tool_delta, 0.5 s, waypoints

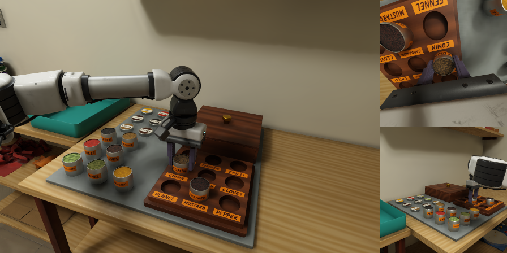R -5 380 490, 1 100 -1, -95 1 32, 47. Base. Camera 1302, 2 48 88, 100 -5 0

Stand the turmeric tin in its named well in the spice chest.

R500500496500500500519
